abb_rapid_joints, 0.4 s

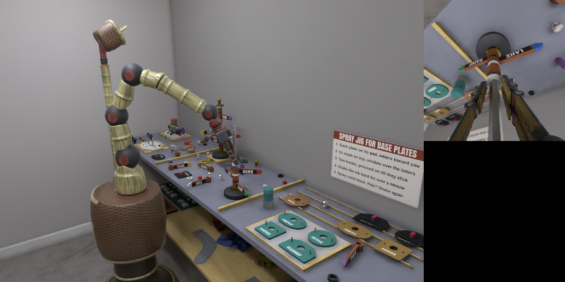R joints 23 -8 26 106 6 31 -10, 556 -203 195, 40 -12 -91, 28 96 0, 32. Torso joints 91. Base. Camera 23 -1661 761, 26 92 -28, 96 -29 -5
MoveAbsJ [22.6,-8.0,25.9,105.9,5.5,31.5,-10.5], vmax, fine, tool0;
g_MoveTo 32.0;
Set_torso [91.3];
Set_base [0.0,0.0,0.0];

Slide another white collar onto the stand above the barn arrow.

MoveAbsJ [22.7,-7.5,27.0,106.5,5.9,29.3,-11.0], vmax, fine, tool0;
g_MoveTo 46.2;
Set_base [0.1,-0.1,0.0];
